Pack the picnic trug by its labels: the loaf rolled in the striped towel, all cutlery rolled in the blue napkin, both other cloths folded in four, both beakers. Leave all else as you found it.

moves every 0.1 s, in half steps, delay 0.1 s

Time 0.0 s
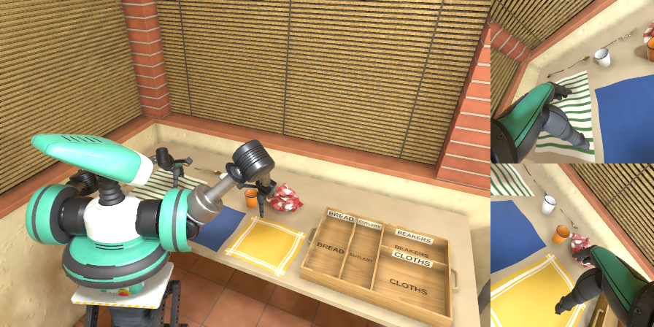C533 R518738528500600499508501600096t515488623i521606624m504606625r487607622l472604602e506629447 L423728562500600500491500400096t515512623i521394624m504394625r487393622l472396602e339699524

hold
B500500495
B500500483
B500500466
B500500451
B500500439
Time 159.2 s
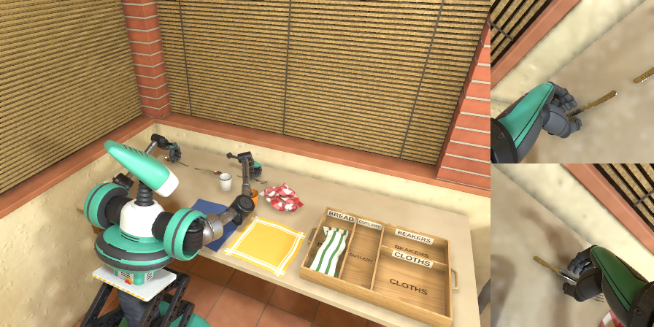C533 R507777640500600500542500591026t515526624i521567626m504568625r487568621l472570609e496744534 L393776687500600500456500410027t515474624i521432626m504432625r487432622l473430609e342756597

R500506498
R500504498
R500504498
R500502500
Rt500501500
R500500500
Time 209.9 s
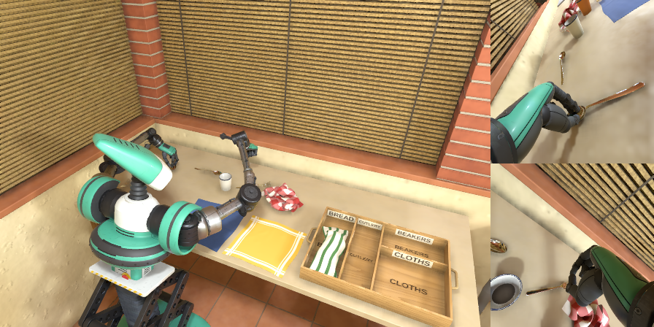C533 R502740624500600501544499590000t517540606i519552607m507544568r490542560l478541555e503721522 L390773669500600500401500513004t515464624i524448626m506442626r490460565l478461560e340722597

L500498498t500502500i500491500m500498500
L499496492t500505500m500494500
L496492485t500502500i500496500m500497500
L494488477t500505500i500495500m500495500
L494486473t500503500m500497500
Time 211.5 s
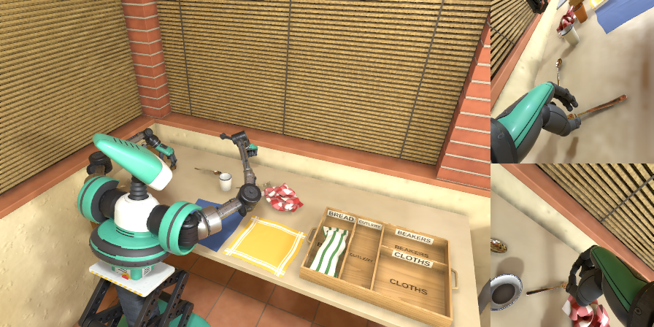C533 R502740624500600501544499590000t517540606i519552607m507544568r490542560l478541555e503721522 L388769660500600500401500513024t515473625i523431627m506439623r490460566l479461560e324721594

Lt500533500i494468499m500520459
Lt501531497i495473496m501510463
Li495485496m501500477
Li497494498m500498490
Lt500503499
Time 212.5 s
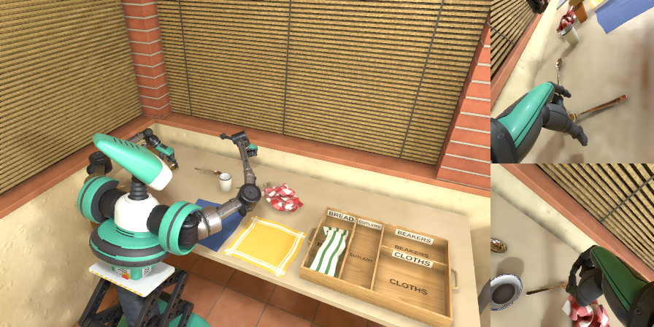C533 R502740624500600501544499590000t517540606i519552607m507544568r490542560l478541555e503721522 L388769660500600500401500513057t515502624i515403625m506457574r490460566l479461560e324721594

Li500511490
Lt500500497i501512484
Lt500496494i501511487
Lt500490486i501511492
Lt500489484i501510498
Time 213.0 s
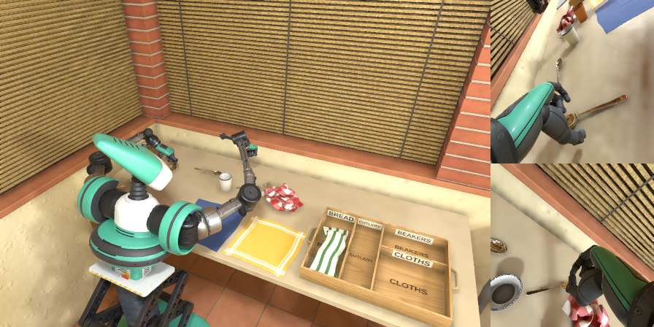C533 R502740624500600501544499590000t517540606i519552607m507544568r490542560l478541555e503721522 L388769660500600500401500513038t516493621i516423609m506457574r490460566l479461560e324721594

Lt500490488i501511500
Lt501490494i501505500
Lt501490498i500505500
Lt501490499
Lt501492500i500503500
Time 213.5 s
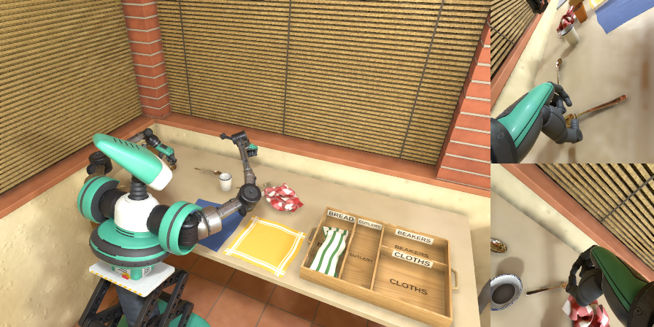C533 R502740624500600501544499590000t517540606i519552607m507544568r490542560l478541555e503721522 L388769660500600500401500513014t517474606i517435608m506457574r490460566l479461560e324721594

Lt500503500i501504499r500500499l500500499
Lt500503500i500501500r500499500
Lt500499500
hold
Lt501496500l501500500
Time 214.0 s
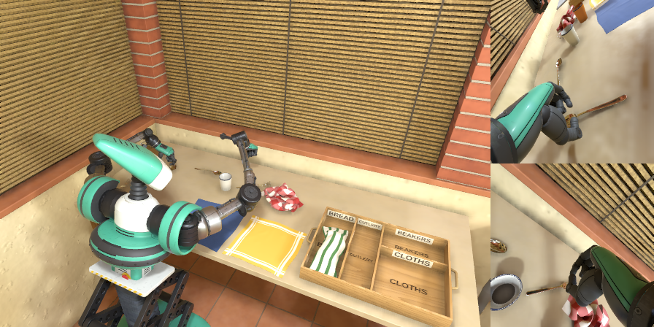C533 R502740624500600501544499590000t517540606i519552607m507544568r490542560l478541555e503721522 L388769660500600500401500513010t517472607i518437608m506457574r490459566l478461559e324721594

Lr500501500
Lt500499500
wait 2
L500504498500502500500
L502508498500506500500i500499500
L502512498500510500500
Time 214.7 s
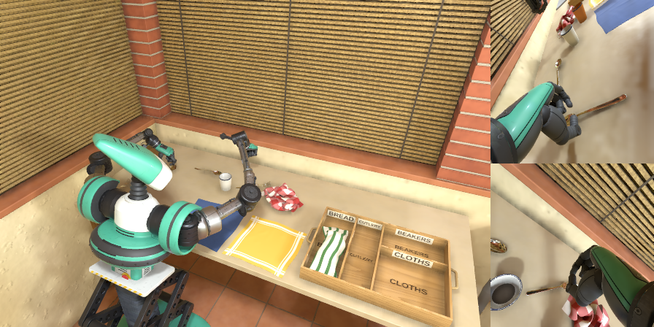C533 R502740624500600501544499590000t517540606i519552607m507544568r490542560l478541555e503721522 L388769660500600500401500514008t517470607i518437608m506457574r490460566l479461559e324721594

L504514499502512500500t500501500
L505516497500512500500
L505516497500510500500
L503518496500508500500
L503522496500506502500
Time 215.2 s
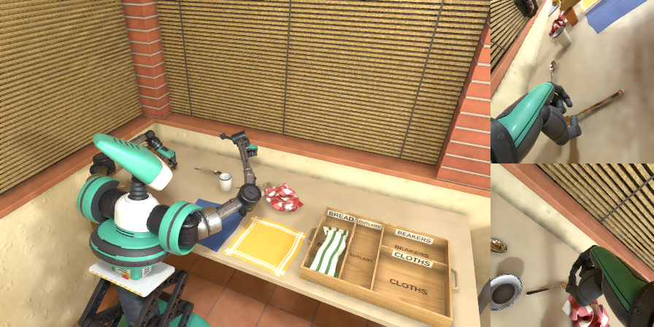C533 R502740624500600501544499590000t517540606i519552607m507544568r490542560l478541555e503721522 L389774659500600500403500524009t517471607i518436608m506457574r490460566l479461559e328723595

L500528498500504502500
L500530500
L500526500
L500518500
hold
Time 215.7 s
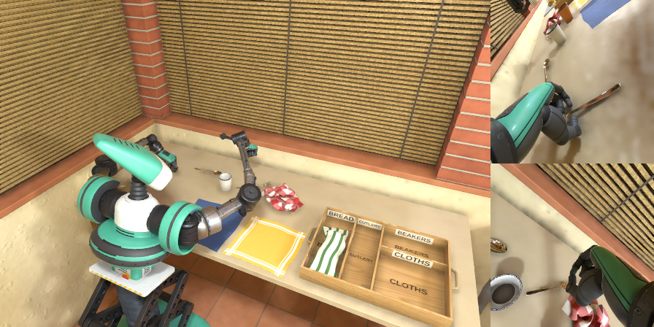C533 R502740624500600501544499590000t517540606i519552607m507544568r490542560l478541555e503721522 L389780659499600500403500526009t517471607i518436608m506457574r490460566l479461559e330725596

L500502500
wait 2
Lt500497500i500503500
Lt500495500i500506500
Li501506500
Li501506500
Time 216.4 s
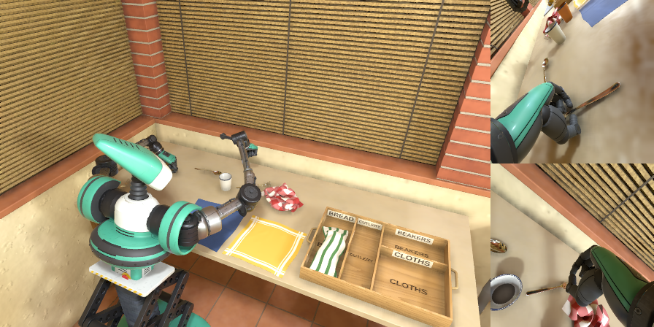C533 R502740624500600501544499590000t517540606i519552607m507544568r490542560l478541555e503721522 L389781659499600500403499526003t517467607i518440608m506457574r490460566l479461559e330726596

Lt500498500i501506500
Li500506500
Lt500498500i500505499
Lt500497499i500501499
Lt500500498i500502498
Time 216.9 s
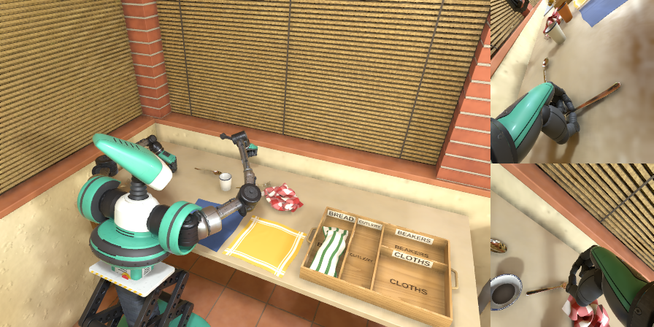C533 R502740624500600501544499590000t517540606i519552607m507544568r490542560l478541555e503721522 L389781659499600500403499526000t517464607i519446609m506457574r490460566l479461559e330726596

Lt501498497i501505497m500500497r500500498l500500498
Lt501497498i501506497r500500497
Lt501496498m500500497r500500497l501500497
Lt500495498i501505498m500500497r500500497
Lm500500497r500500497l501499498
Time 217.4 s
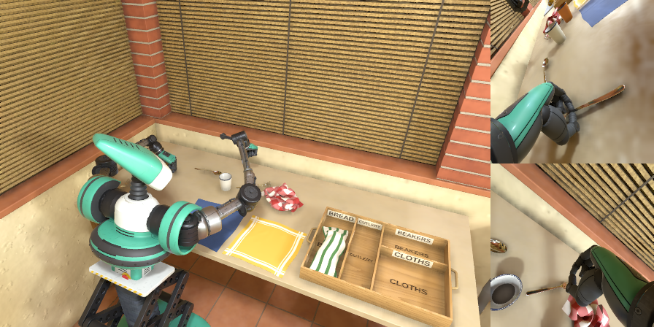C533 R502740624500600501544499590000t517540606i519552607m507544568r490542560l478541555e503721522 L389781659499600500403499526000t518464605i519449607m506457570r490460563l479461556e330726596

Lm500500497r500500497l500500498
Lt501496499i501504498m500500497r500500497l500500498
Lm500500497r500500497l500500498
Lt500495499m500500497l500499498
L500492500m500500497r500499498l500499498
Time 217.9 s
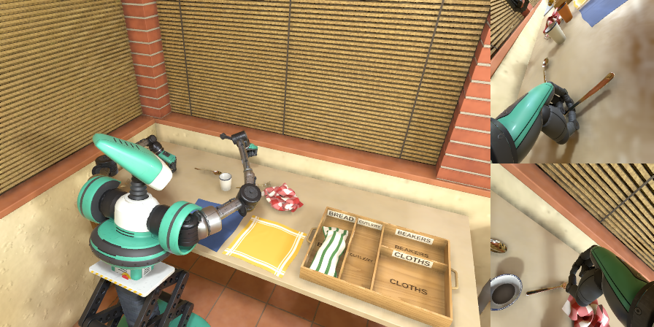C533 R502740624500600501544499590000t517540606i519552607m507544568r490542560l478541555e503721522 L389781659499600500403499526000t518462605i521451607m506457566r490460559l479460553e330726596

L500486498500500498500m500499498
L500482498t501495498r500499499l500499499e494486499
L498482498m500499499r499499499l500499499
L500480500m500499499
L500484500r500499499
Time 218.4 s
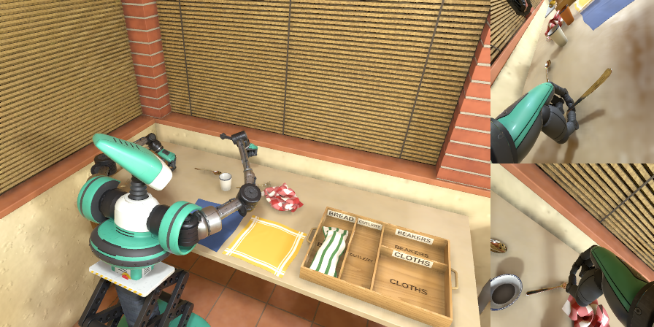C533 R502740624500600501544499590000t517540606i519552607m507544568r490542560l478541555e503721522 L389777659500600500403500526000t517461605i521451607m506455563r490459557l478458551e329724595

L500490500r500498499
hold
Lt501496499i500503498
Lt500498500i499501499m500500501
L498498498m500501503r500500502l500501502
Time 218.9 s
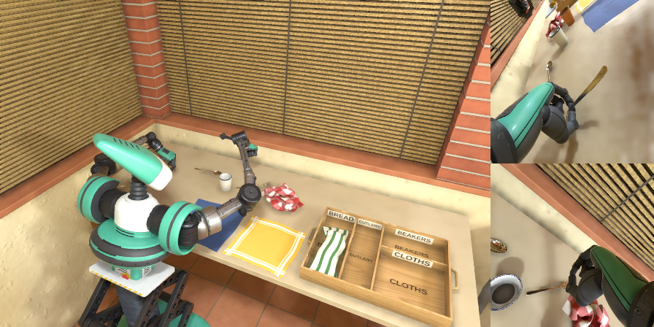C533 R502740624500600501544499590000t517540606i519552607m507544568r490542560l478541555e503721522 L389776659500600500403500526000t517461606i520450607m506455563r490457556l478458551e329723595

L498500489500498500500m500501504r500501503
L495500479500496500500l501501503
L493502468500492500500t501499499m500500502r500501502
L490502460500490500500
L489504452500490500500m500500501
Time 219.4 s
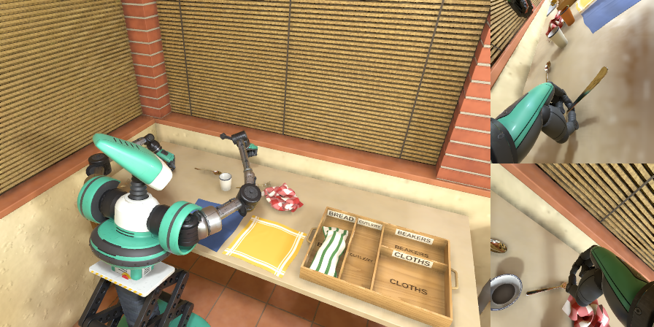C533 R502740624500600501544499590000t517540606i519552607m507544568r490542560l478541555e503721522 L388777653500600500402500521000t517461606i519450608m506456567r490459560l479460554e320723592

L488506447500490500500
L490506446500488500500t500498499
L492504448498488500500
L496502449498486498500t500497499i500503498m500500499r500500499l500500499
L498502451500484500500i501504498
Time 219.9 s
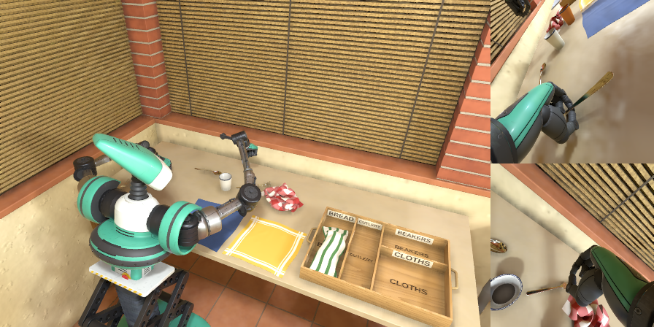C533 R502740624500600501544499590000t517540606i519552607m507544568r490542560l478541555e503721522 L386778641500600500401500512000t517461606i519450608m506456567r490459560l479460554e308723586

L500500451500482500500m500499498r500499498l500499498
L503498454498482500500t501496498i501504497m500499498r500499498
L507500457498482498500i501504497m500499498r500499498l500499498
L509500459500482498500m500500498
L507500459500480500500r499499499
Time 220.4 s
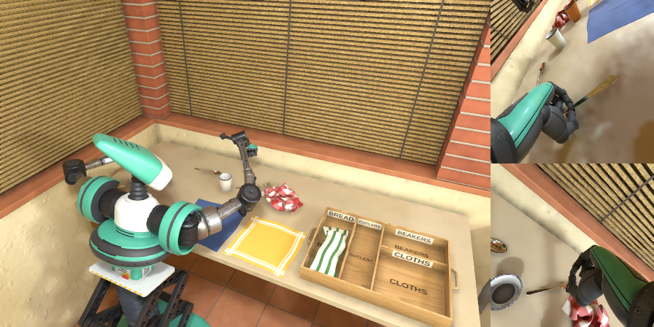C533 R502740624500600501544499590000t517540606i519552607m507544568r490542560l478541555e503721522 L387778628500600501400500494000t517461606i521450607m506455564r490458557l478459551e297722578

L507498457498480500500
L509500457498482500500
L509500457500482500500r500500499
L509500459500480500500
L509498459500480500500
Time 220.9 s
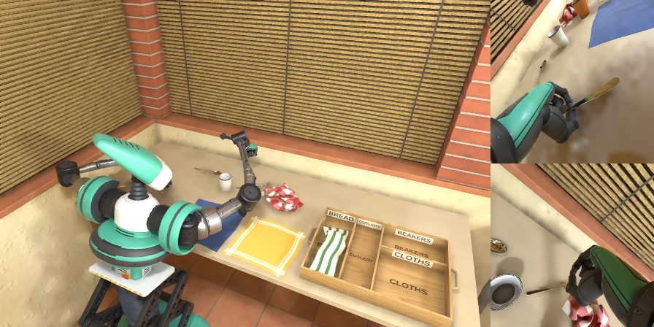C533 R502740624500600501544499590000t517540606i519552607m507544568r490542560l478541555e503721522 L389778618500600500402500478000t517461606i521450607m506455563r490457556l478458551e293722574

L512498459500482500500
L512500459500482500500
L514500462500480500500
L514500464500480500500t501496498
L516500464500482500500
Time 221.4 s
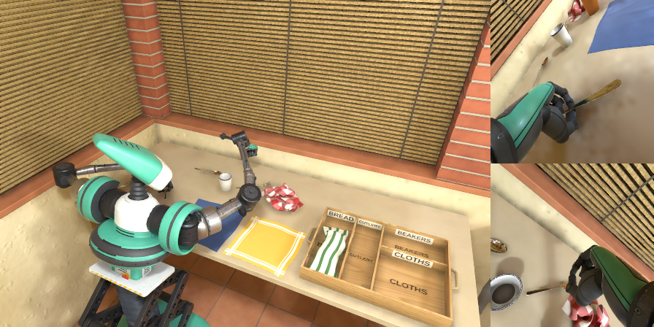C533 R502740624500600501544499590000t517540606i519552607m507544568r490542560l478541555e503721522 L393778608500600501408501461000t517461606i521450607m506455563r490457556l478458551e290722571

L518500464500482500500e505494507
L522498465500480500500
L522498465500480500500
L522500465498482500500
L521500467500482500500
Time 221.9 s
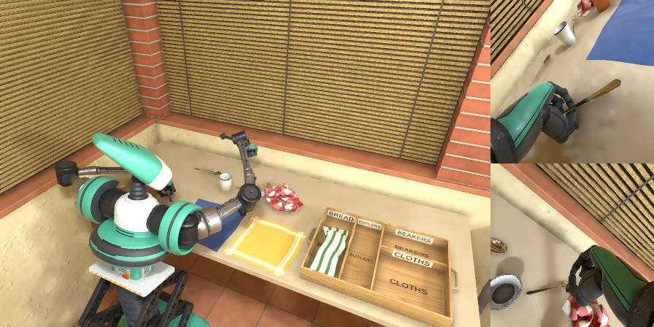C533 R502740624500600501544499590000t517540606i519552607m507544568r490542560l478541555e503720522 L398778598501600500417501444000t518461605i521450607m506455563r490457556l478458551e293721574

L523500467500480500500
L523500467500480500500
L523498471500482502500
L515498482500490502500
hold
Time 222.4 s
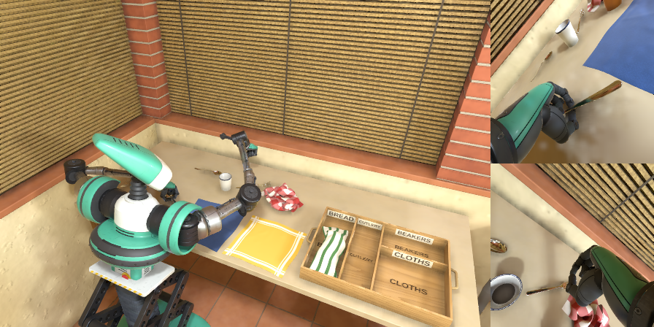C533 R502740624500600501544499590000t517540606i519552607m507544568r490542560l478541555e503720522 L404778591500600500426500432000t518461605i521450607m506455563r490457556l478458551e300722581

hold
hold
L507500495500496500500
L518500491500494500500
L528498486500492500500e536496528
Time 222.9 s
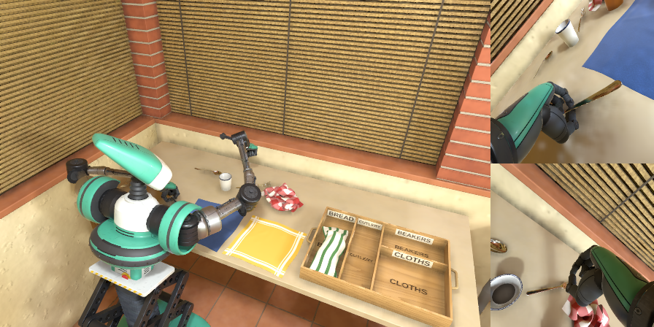C533 R502739624500600501544499590000t517540606i519552607m507544568r490542560l478541555e503720522 L405778590500600500428500431000t518461605i521450607m506455563r490457556l478458551e303723583

L533498483500490500500
L538498480500486500500
L542498476500486500500
L546498475500486500500
L546498475500486500500
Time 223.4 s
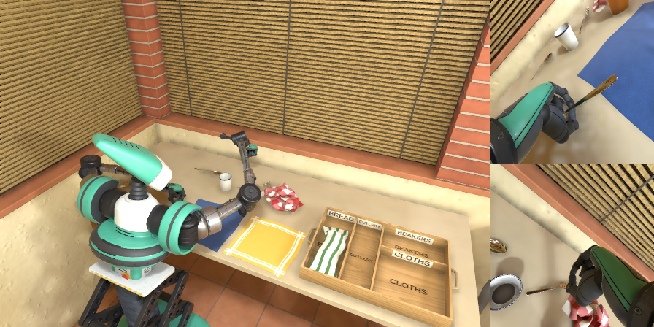C533 R502740624500600501544499590000t517540606i519552607m507544568r490542560l478541555e503720522 L416778584500600500436500423000t518461605i521450607m506455563r490457556l478458551e318723592

L545498475500486500500e575500526
L543498474500486498500e576498520
L543498472500488498500
L543498472500490500500
L541496470500490500500
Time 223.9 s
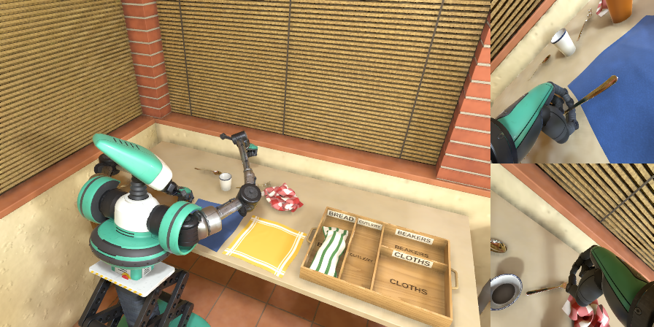C533 R502740624500600501544499590000t517540606i519552607m507544568r490542560l478541555e503721522 L427778578500600500445500416000t518461605i521450607m506455563r490457556l478458551e337724597

L541498470500492500500
L539498472500494500500
L535500473500494500500
L530498476500494500500e551498496
L525498480500494500500
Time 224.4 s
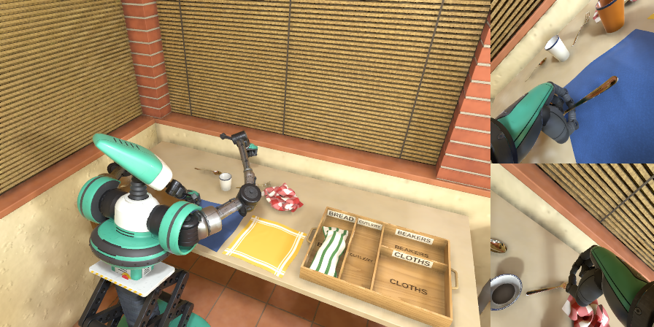C533 R502740624500600501544499590000t517540606i519552607m507544568r490542560l478541555e503721522 L437778571500600500451500413000t518461605i521450607m506455563r490457556l478458551e354726597

L518498487
L514500490500498500500
hold
L503498496
hold
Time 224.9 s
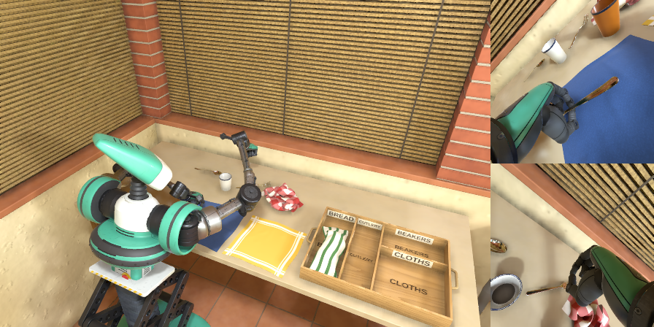C533 R502740624500600501544499590000t517540606i519552607m507544568r490542560l478541555e503721522 L440777569500600500453500412000t518461605i521450607m506455563r490457556l478458551e359726597

hold
L505500495500498500500
L511500492
L518500487
L521498485
L521498483500498500500
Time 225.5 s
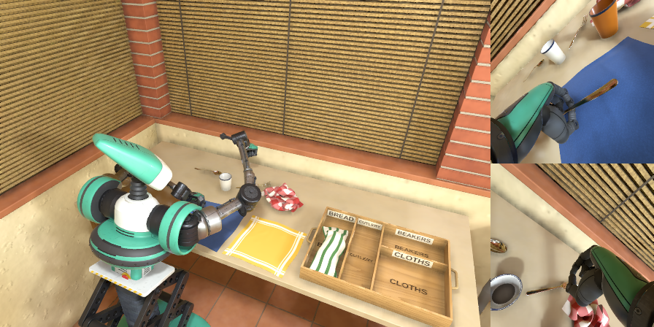C533 R502740624500600501544499590000t517540606i519552607m507544568r490542560l478541555e503721522 L443778567500600500454500411000t518461605i521450607m506455563r490457556l478458551e363726596

L521498483
L521500483500498500500
L521500485
L521498485500498498500
L521498483e530494489
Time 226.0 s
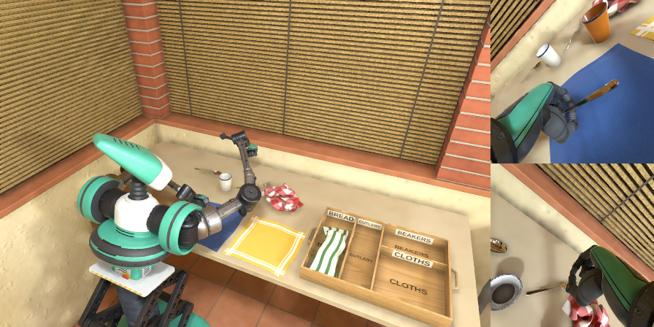C533 R502740624500600501544499590000t517540606i519552607m507544568r490542560l478541555e503721522 L448778563500600500455499411000t518461605i521450607m506455563r490457556l478458551e369727594

L518498487500498500500
L514500490
hold
hold
hold
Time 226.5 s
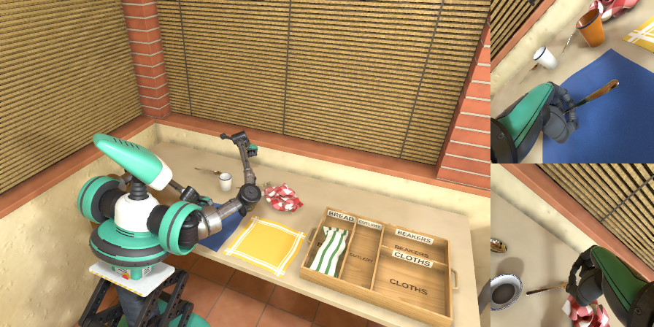C533 R502740624500600501544499590000t517540606i519552607m507544568r490542560l478541555e503721522 L452778560500600500456500410000t518461605i521450607m506455563r490457556l478458551e375727592

L500498500
hold
L500504500
L500510500
L500512500502500500500
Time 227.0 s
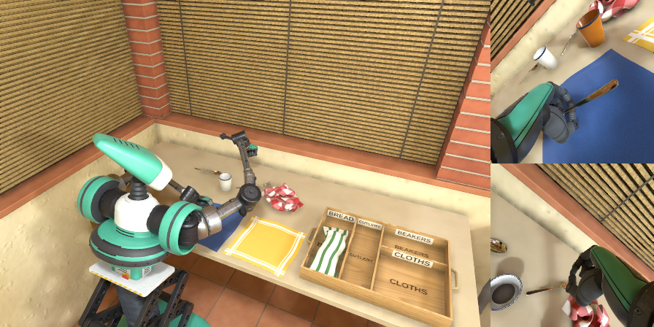C533 R502740624500600501544499590000t517540606i519552607m507544568r490542560l478541555e503721522 L452778560500600500456500410000t518461605i521450607m506455563r490457556l478458551e375727592

L500510500
L500512498
L498512498
hold
hold
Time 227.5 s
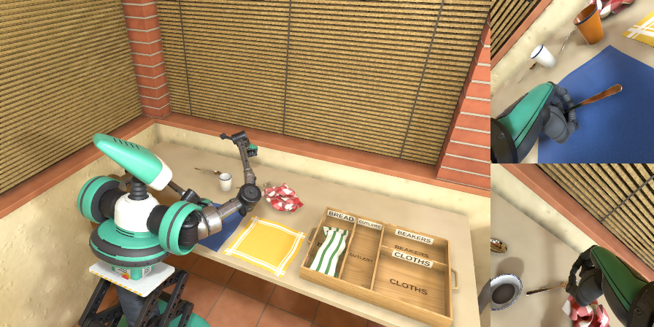C533 R502740624500600501544499590000t517540606i519552607m507544568r490542560l478541555e503721522 L452781560500600500456500410000t518461605i521450607m506455563r490457556l478458551e375728592

L500500500
hold
hold
L500498500
Lt500497499i499503498r500500501
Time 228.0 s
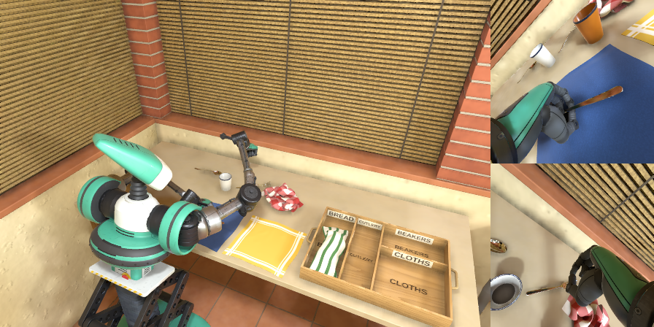C533 R502740624500600501544499590000t517540606i519552607m507544568r490542560l478541555e503721522 L452782560500600500456500410000t518461605i521450607m506455563r490457556l478458551e375728592

Lt500504501i499495500m500501504r500502503l501502502
Lt499512502i498484501m500500506r500501505l500501504
Lt499515501i497482500m500501510r500501505l500502505
Lt500512501i498485500r500501504
Li498493500r500500502l500500502
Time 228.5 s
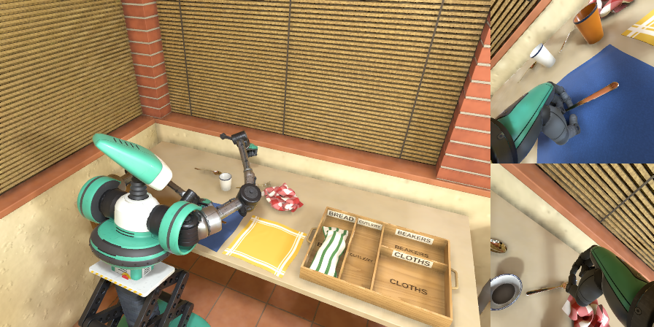C533 R502740624500600501544499590000t517540606i519552607m507544568r490542560l478541555e503721522 L452781560500600500456500410013t517473607i518434608m506456571r490459561l478461556e375728592

Lt500502499r500500502l501500502
Lt500501499r500500502
Lr500500502l501500502
Lr500500502l500500502
hold
Lr500501501
hold
L500490500
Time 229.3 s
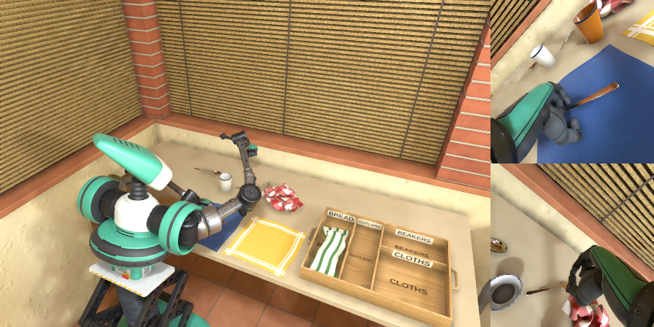C533 R502740624500600501544499590000t517540606i519552607m507544568r490542560l478541555e503721522 L452781560500600500456500410019t517477606i517430608m506457574r490460566l478461560e375728592

L500474500
L498454502
L495440505
L489440520e478470511
L481450544498502500500e457472517
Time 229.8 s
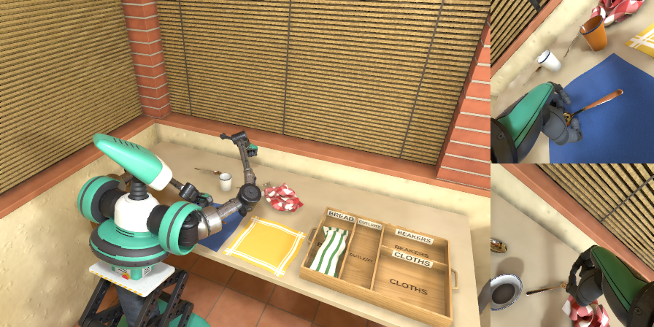C533 R502740624500600501544499590000t517540606i519552607m507544568r490542560l478541555e503721522 L452771561500600500456501410019t517477606i517430608m506457574r490460566l478461560e374725592

L473462567e436478522
L467472580
L464476585
L462478585
L464478587
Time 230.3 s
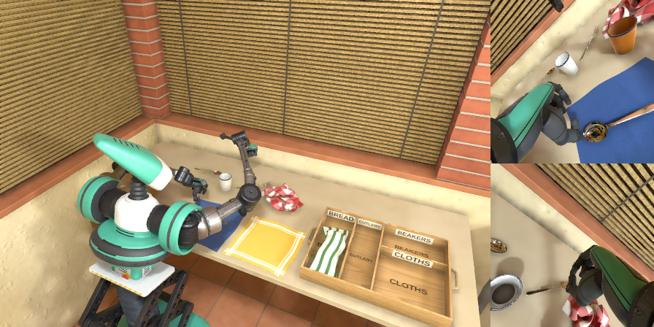C533 R502740624500600501544499590000t517540606i519552607m507544568r490542560l478541555e503721522 L443762582500600499456500410019t517477606i517430608m506457574r490460566l478461560e354720597

L466478588
L472482587e443490501
L482486588e458490499
L494492590e474496498
L506496592e490502498
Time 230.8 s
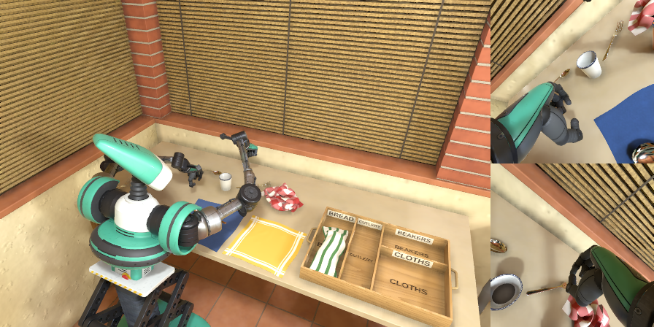C533 R502739624500600501544499590000t517540606i519552607m507544568r490542560l478541555e503721522 L437758606500600499456499410019t517477606i517430608m506457574r490460566l478461560e341719598

L514502591e504504501
L520504594e512504502
L521504595e520502501
L522502593
L520504592
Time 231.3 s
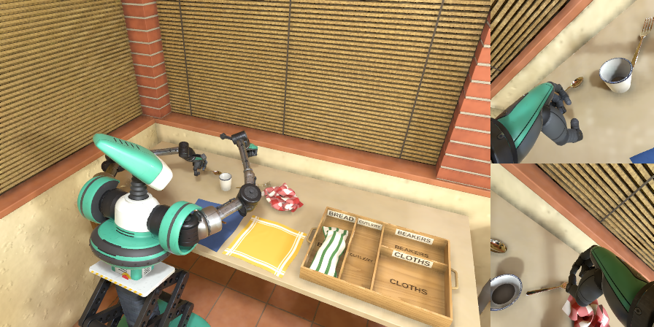C533 R502739624500600501544499590000t517540606i519552607m507544568r490542560l478541555e503721522 L441759630499600499455499410019t517477606i517430608m506457574r490460566l478461560e345719598

L520504592
L520508588
L522514580
L520522566e541504494
L520528550
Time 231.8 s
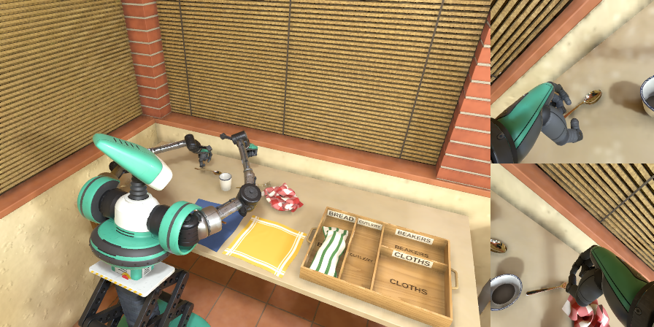C533 R502740624500600501544499590000t517540606i519552607m507544568r490542560l478541555e503721522 L446763652499600499455499410019t517477606i517430608m506457574r490460566l478461560e356721597

L516528537
L514526527
L510518516
hold
hold
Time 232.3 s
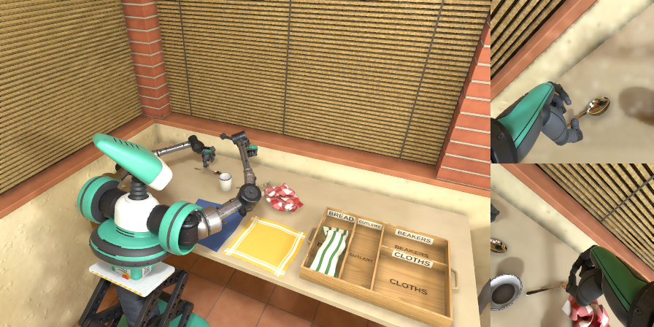C533 R502740624500600501544499590000t517540606i519552607m507544568r490542560l478541555e503721522 L448768659500600499455499410019t517477606i517430608m506457574r490460566l478461560e362723596

hold
hold
L502518500
L504536503500498498500
L506546501
